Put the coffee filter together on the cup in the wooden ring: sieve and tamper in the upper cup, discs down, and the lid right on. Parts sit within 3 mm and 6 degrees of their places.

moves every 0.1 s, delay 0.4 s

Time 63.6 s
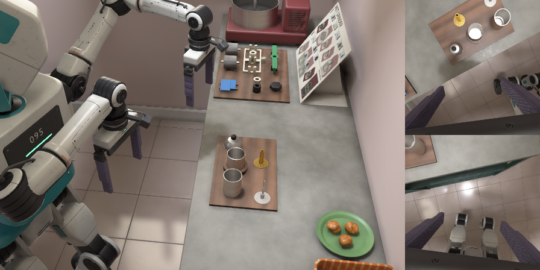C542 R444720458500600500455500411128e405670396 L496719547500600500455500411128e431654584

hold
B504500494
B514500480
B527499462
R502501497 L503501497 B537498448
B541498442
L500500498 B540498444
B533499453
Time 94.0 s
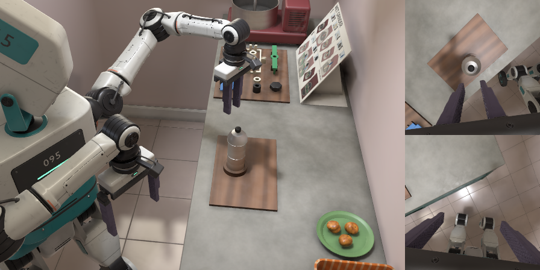C542 R456720422500600500434500425128e402670373 L521719527500600500434500425036e462669570

done
